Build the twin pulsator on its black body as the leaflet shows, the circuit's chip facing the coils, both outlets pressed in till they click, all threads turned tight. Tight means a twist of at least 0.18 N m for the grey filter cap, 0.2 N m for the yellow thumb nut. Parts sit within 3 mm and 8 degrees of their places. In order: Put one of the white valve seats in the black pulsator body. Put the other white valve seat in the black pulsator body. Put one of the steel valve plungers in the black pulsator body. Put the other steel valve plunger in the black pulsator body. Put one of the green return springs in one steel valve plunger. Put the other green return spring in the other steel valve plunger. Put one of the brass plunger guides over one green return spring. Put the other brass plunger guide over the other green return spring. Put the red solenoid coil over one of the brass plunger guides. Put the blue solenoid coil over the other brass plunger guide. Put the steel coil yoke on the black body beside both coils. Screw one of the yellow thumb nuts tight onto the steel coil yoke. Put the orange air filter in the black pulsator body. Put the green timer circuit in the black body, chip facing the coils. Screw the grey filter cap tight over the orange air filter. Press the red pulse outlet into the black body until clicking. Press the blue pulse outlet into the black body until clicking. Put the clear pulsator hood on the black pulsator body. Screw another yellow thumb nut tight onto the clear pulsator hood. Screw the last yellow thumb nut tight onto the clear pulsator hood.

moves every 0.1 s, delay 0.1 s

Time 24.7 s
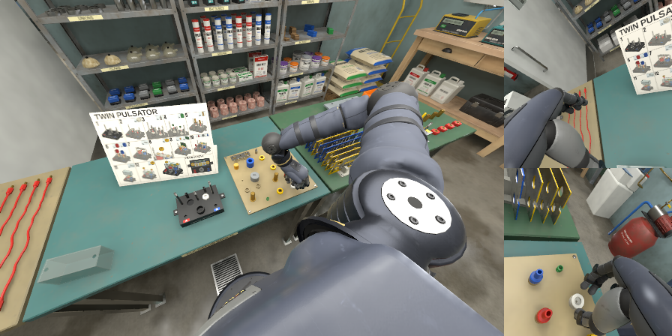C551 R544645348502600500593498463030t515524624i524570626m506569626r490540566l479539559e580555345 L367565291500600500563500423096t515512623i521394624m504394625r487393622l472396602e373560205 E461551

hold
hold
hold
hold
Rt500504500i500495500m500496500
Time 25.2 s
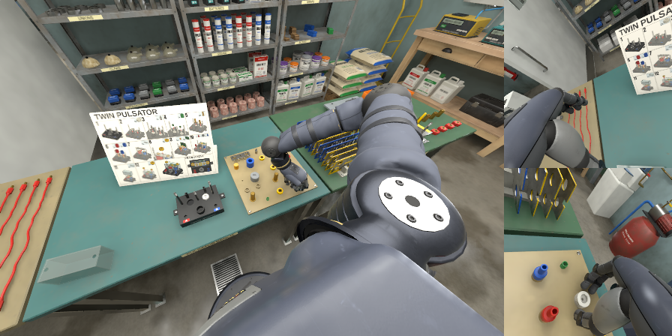C551 R544648348502600500593498463031t515524624i524570626m506570625r490540566l479539559e580555345 L367565291500600500563500423096t515512623i521394624m504394625r487393622l472396602e373560205 E461551

R500500500t500505500i500494500
Rt500505500i500494500m500496500
Rt500504500i500494500m500495500
Rt500504500i500494500
Rt500499500i500499499m500495500
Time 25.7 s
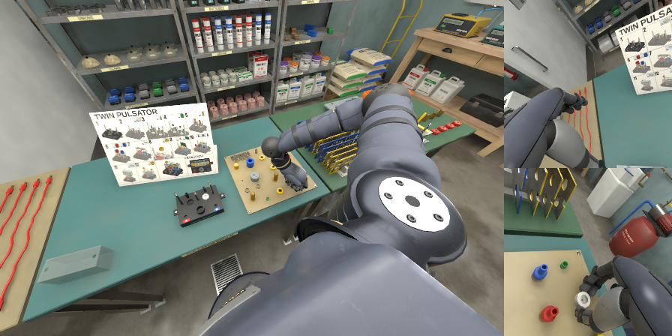C551 R544648348502600500593498463020t515529625i524563626m506564625r490540566l479539559e580555345 L367565291500600500563500423096t515512623i521394624m504394625r487393622l472396602e373560205 E461551

Rm500495500
Rt500505499i499495499m500499500
Rt501512497i499493499m500499499r500500498l500500498
Rt501510498i499494499m500500499r500500497l501500497
R499498500t501510498m500498499
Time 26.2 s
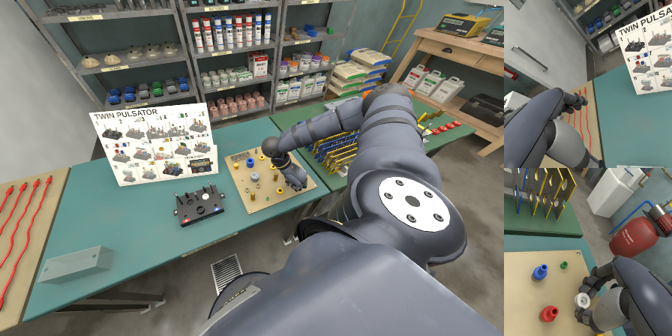C551 R544648348502600500593498463018t515528625i524561626m506562626r490540566l478539559e580555345 L367565291500600500563500423096t515512623i521394624m504394625r487393622l472396602e373560205 E461551

R496488498r500500497l501501497
R490478495i499493498m500497498r500500497
R475479489l500500498
R459484482t501510497r500500497l500500498
R451488479t501511497l500500498e458496519
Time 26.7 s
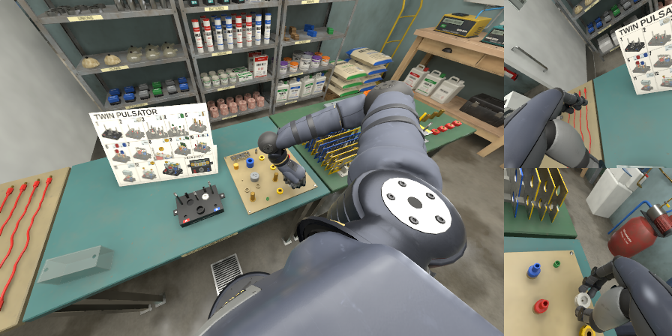C551 R536640345501600500593499463018t515529625i524561626m506562624r490540561l479540554e574553348 L367565291500600500563500423096t515512623i521394624m504394625r487393622l472396602e372560205 E461551

R450489478r500501497l500501498
R450489479t502512497i499492498m500496499l500501498
R451488480r500501498
R450488482r500501498l500501499
R449489484
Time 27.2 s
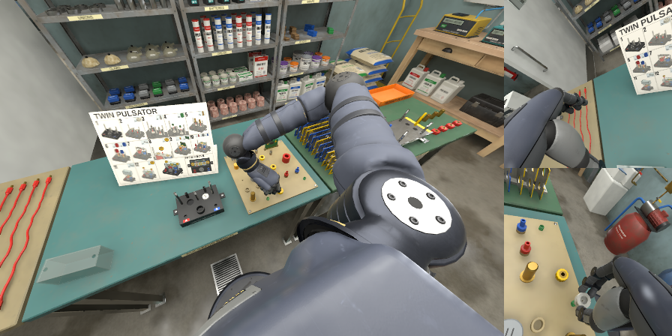C551 R509633333502600500593498463017t515529624i525561626m507562625r490541557l478541552e549552354 L367564291500600500563500423096t515512623i521394624m504394625r487393622l472396602e373560205 E461551

R448489486
R448488489i498492497r499502499e450496498
R447488492
R447488494
R447488496
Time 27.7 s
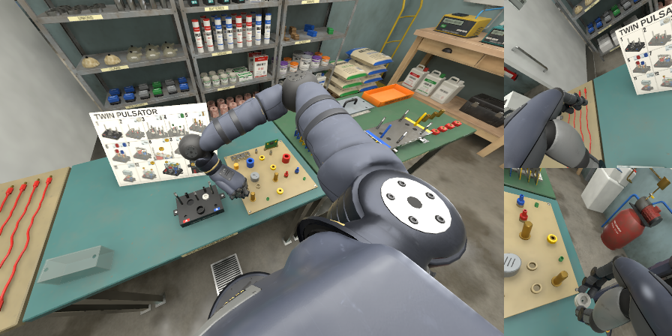C551 R481628327502600500593498463017t515529624i524561626m507562625r490543556l478542551e522552352 L367565291500600500563500423096t515512623i521394624m504394625r487393622l472396602e373560205 E461551

R447488499
R447489500e453492482 Le500500501
R447489500e451488477
R446490500e452493473
R450495500e456505472
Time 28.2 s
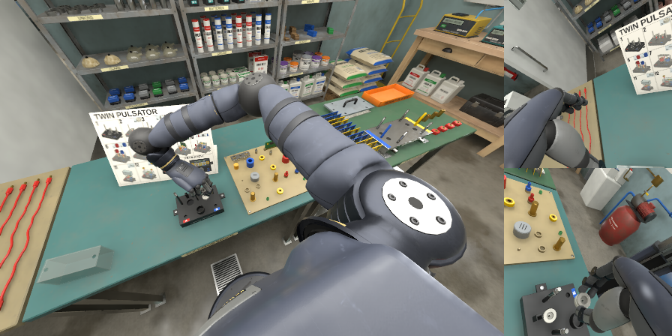C551 R453621326502600500593498463017t515529624i524561626m507562625r490543556l478542551e496549341 L367565291500600500563500423096t515512623i521394624m504394625r487393622l472396602e373560205 E461551

R468512501e471513480
R488527502
R500523502
R502509501
Rt503513497i498491497
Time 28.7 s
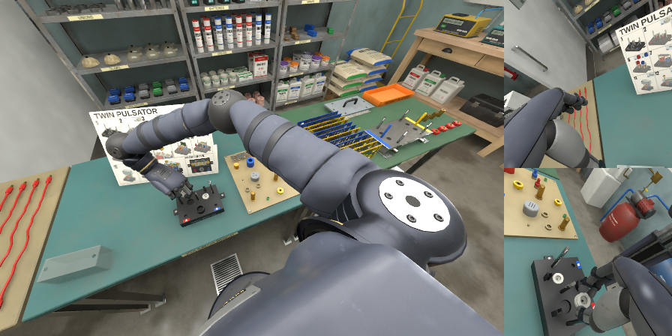C551 R441628326502600500593498463017t515529624i524561626m507562625r490543556l478542551e488554334 L367564291500600500563500423096t515512623i521394624m504394625r487393622l472396602e373560205 E461551

hold
R500501500
R500508500503500499500
R501516499505500499500
R501520498
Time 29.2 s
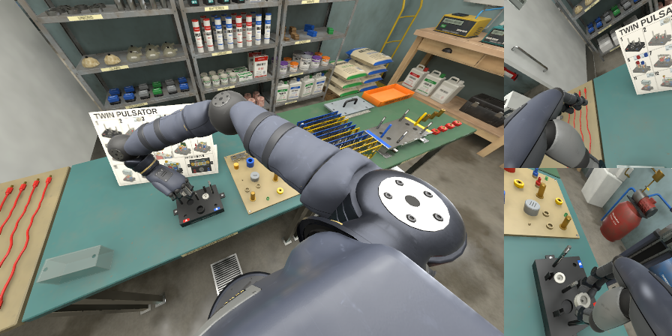C551 R441630326503600503593499463017t516529625i524561626m507562625r490543556l478542551e487556334 L367564291500600500563500423096t515512623i521394624m504394625r487393622l472396602e373560205 E461551

R501520499
R500520500
R500519500
R500514500
R500509500
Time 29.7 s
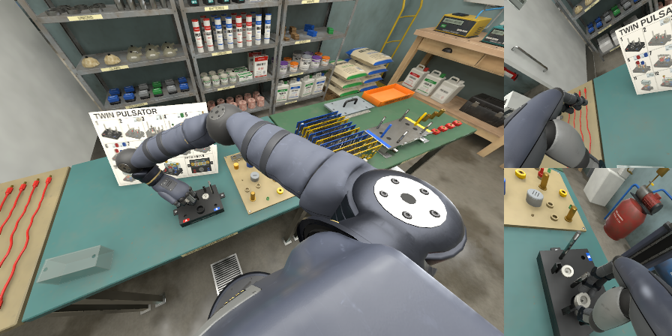C551 R441641326503600504593499463017t516529625i524561626m507562625r490543556l478542551e486562332 L367564291500600500563500423096t515512623i521394624m504394625r487393622l472396602e373560205 E461551

hold
hold
hold
Rt501509498i499493498m500498500
Rt500503499i500498499m500499500
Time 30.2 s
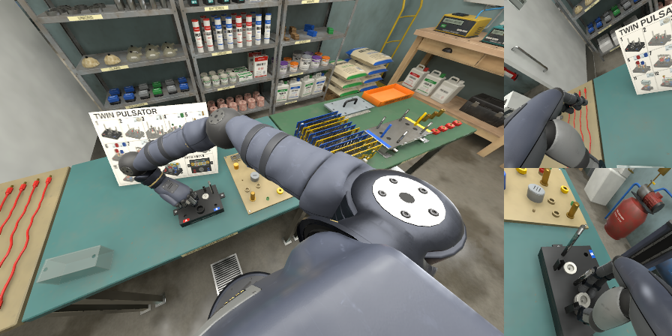C551 R441642326503600504593499463017t516529625i524561626m507562625r490543556l478542551e486563331 L367564291500600500563500423096t515512623i521394624m504394625r487393622l472396602e373560205 E461551

Rt500499500i500501500m500501500
Rt500498500i500502500m500502500
Rt500497500i500503500m500504500
Rt500496500i500504500m500504500
hold
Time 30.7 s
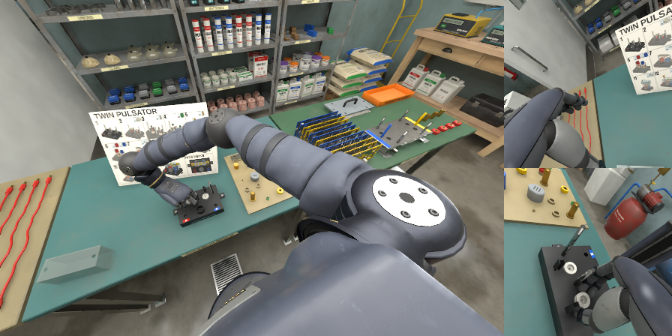C551 R441642326503600504593499463023t516526625i525564626m507565625r490543556l478542551e486563331 L367564291500600500563500423096t515512623i521394624m504394625r487393622l472396602e373560206 E461551

hold
hold
hold
R500498500
R500486500
R501472500t500501500i499502500r500499502l500499501
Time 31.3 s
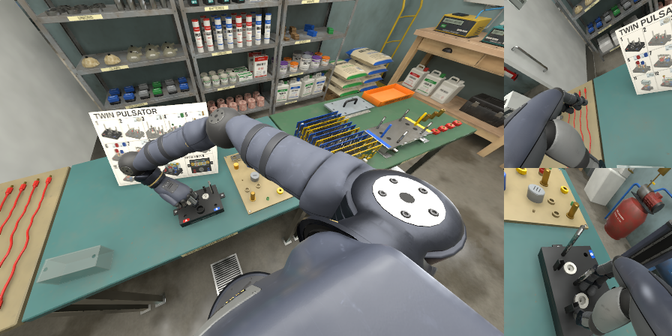C551 R441640326503600504593499463028t516524625i525567626m507567625r490543556l478542551e486561332 L367564291500600500563500423096t515512623i521394624m504394625r487393622l472396602e373560205 E461551

R501458500i499501500m500501500r500498506l500500503
R502450501t499502500r500499504l500499504
R508454509r501497504l501497504
R517466518500501499500r501498504l501498505
R527486529499501499500
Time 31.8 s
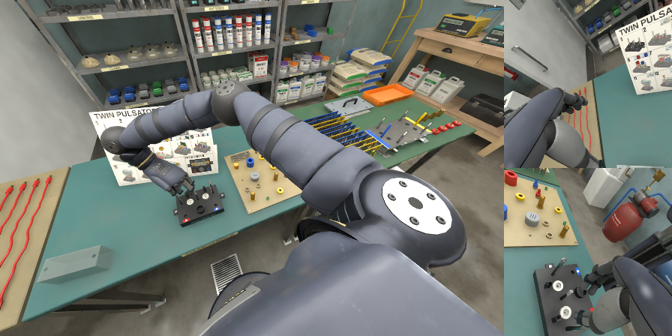C551 R445618330503600505593499463027t515526625i524568626m507568625r490540562l478539556e493548338 L367564291500600500563500423096t515512623i521394624m504394625r487393622l472396602e373560206 E461551

R533503537498501499500r500500502e528494518
R536511541r500500502l500500502e527494516
R536511541499501499500e527495514
R537511540e526498513
R537512540499500499500r499501501e527503512
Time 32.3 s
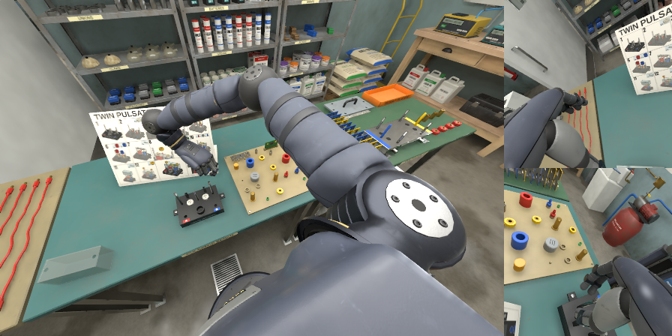C551 R463622351504600502592497461027t515526625i524568626m507568625r491539565l478539560e508546347 L367565291500600500563500423096t515512623i521394624m504394625r487393622l472396602e373560205 E461551

R536512541499500499500e526505510
R537512541499501499500
R536512540499501499500
R536511540499501499500
R536511540
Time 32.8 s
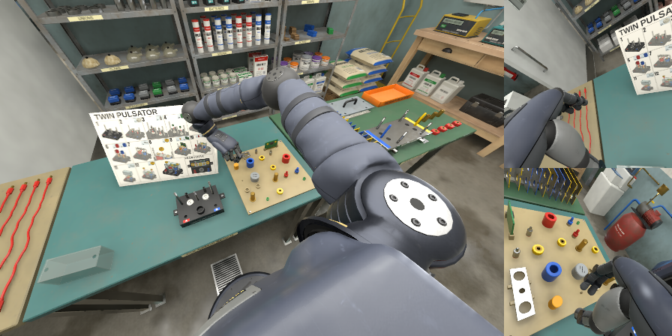C551 R483629373505600499592495460027t515526625i524568626m507568625r490540566l478539560e520550351 L367565291500600500563500423096t515512623i521394624m504394625r487393622l472396602e373560205 E461551

R536511540499501500500
R537511540
R536512539500501499500
R530514534500501499500
R523514526
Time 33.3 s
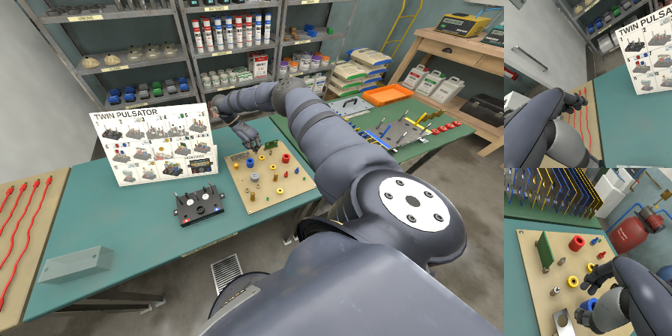C551 R501635393506600497591494458027t515526625i524568626m507568625r490540566l478539560e524557352 L367565291500600500563500423096t515512623i521394624m504394625r487393622l472396602e372560205 E461551

R512509514500500499500
R504503505
hold
hold
R499508500t500505499i500495499m500496500
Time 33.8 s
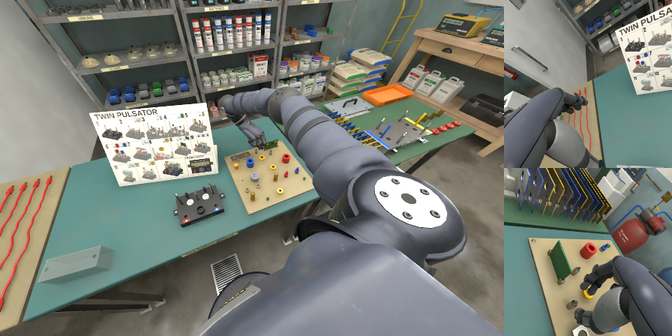C551 R505638397507600497591493458027t515526625i524568626m507568625r490540566l478539560e522560352 L367565291500600500563500423096t515512623i521394624m504394625r487393622l472396602e373560205 E461551

R500516501i500497499m500499500l501500499
R500520500t501509498i500495499m499497499r500500498l501500498
R500517500t500499500i500501500m499500500r501500500l501500500
R499511500t500502500i500499500m500497500r500500499l500500499
R500504500t499498501r500500501l500500501
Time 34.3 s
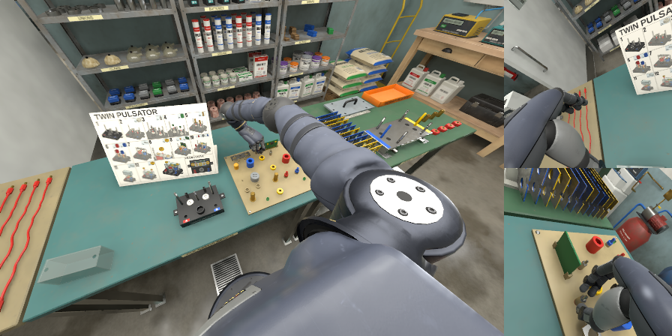C551 R505646397507600497591493458019t515531624i524564625m506565625r490540565l479539559e519567350 L367565291500600500563500423096t515512623i521394624m504394625r487393622l472396602e373560205 E461551

Rt500501500m500499500
Rt500499500m500499500
Rt500503499m500499500l500500499
Rt500503500i500497500m500496500l501500500
Rm500496500l501500500
Rt500502501i500496501m500496501
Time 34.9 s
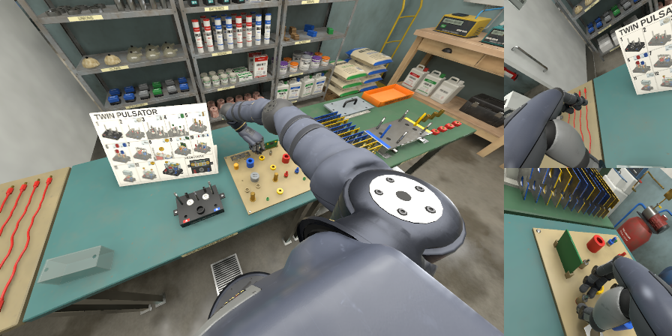C551 R505646397507600497591493458012t515534624i524561625m506560625r490540566l479539559e519567350 L367565291500600500563500423096t515512623i521394624m504394625r487393622l472396602e373560205 E461551

Rt500503500i500496500m500495500
Rt500503500i500495500m500495500
Rt500504500i500494500m500494500
Rt500499500i500499500m500497500
Rt500504499i499499499m500499499r500500499
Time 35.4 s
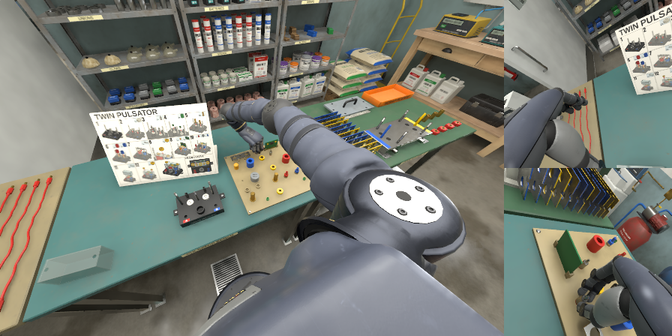C551 R505646397507600498591493458006t515535625i524557626m506554626r490540566l479539560e519567350 L367565291500600500563500423096t515512623i521394624m504394625r487393622l472396602e373560205 E461551

R500500500t501508497i499498498m500498497r500500497l500500498
R499498499t501507498i499498499m500499498l500500497
R496489495i500497499m500497499r500500497
R491480489t500505499r500500497l500500497
R480479477
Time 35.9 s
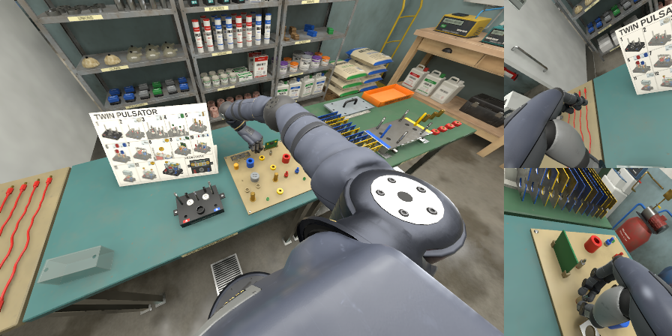C551 R503642395507600498591493458005t516536624i524557625m507555625r490540562l479539556e521562351 L367565291500600500563500423096t515512623i521394624m504394625r487393622l472396602e373560205 E461551

R470482466i499496499r500501498l500501498
R465484461r500501498
R464485461t500506498l500501499
R464485461t500507498r500501498l500501499
R465485461t500508498l500501498
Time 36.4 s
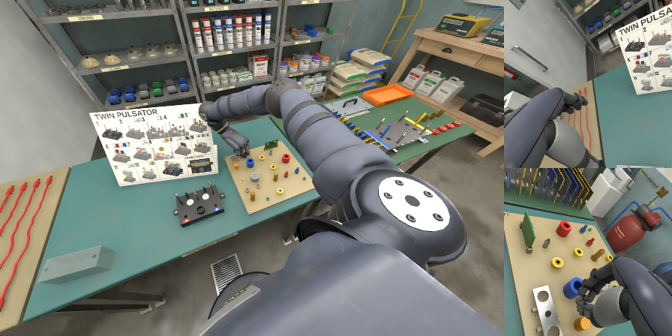C551 R487634378507600498591493458004t515536624i524557625m507555625r490541560l478540554e521555352 L367565291500600500563500423096t515512623i521394624m504394625r487393622l472396602e373560205 E461551

R465484461
R465484460r500501499
R464485460e478491492 Le500500501
R464485461
R465485461
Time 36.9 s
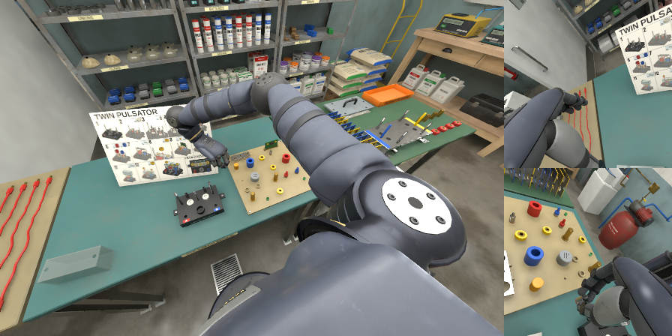C551 R466625354507600498591493458004t515537624i524557625m507555626r490542558l478541552e508550347 L367565291500600500563500423096t515512623i521394624m504394625r487393622l472396602e373560205 E461551

R465485461
R465485461
R465486461
R465491461
R467501464
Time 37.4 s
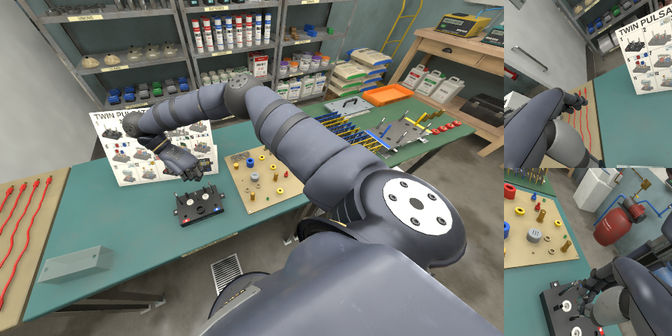C551 R447617333507600498591493458004t515537624i524557625m507555626r490542558l478541552e493549339 L367565291500600500563500423096t515512623i521394624m504394625r487393622l472396602e373560205 E461551

R478523475
R489542488
R497547497
R500540501
R501523501
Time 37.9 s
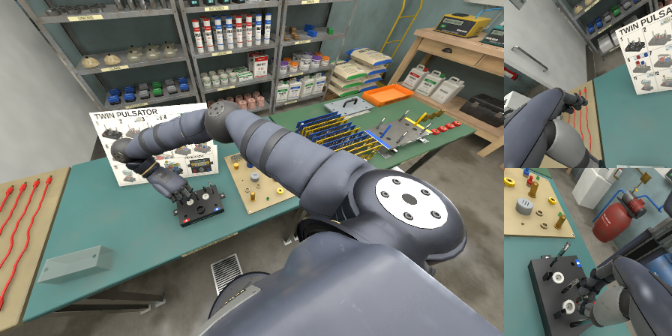C551 R441636326507600497591492458004t515537624i524557625m507555626r490542558l478541552e485561331 L367565291500600500563500423096t515512623i521394624m504394625r487393622l472396602e373560205 E461551

hold
hold
hold
R500500500
hold
R500501499501500501500
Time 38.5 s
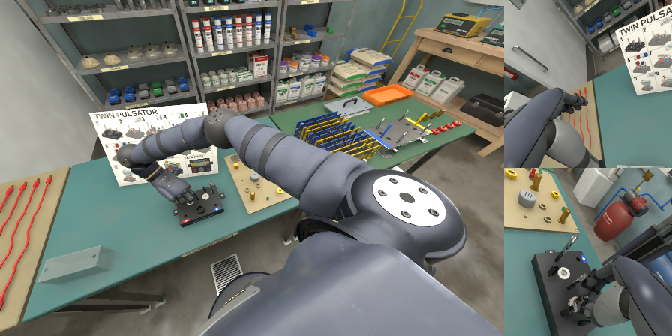C551 R441638326507600497591493458004t515537624i524557625m507555626r490542558l478541552e485562331 L367565291500600500563500423096t515512623i521394624m504394625r487393622l472396602e373560205 E461551

R500503499503500503500
R500505499504500503500
R500506500
R500506500
R500504500
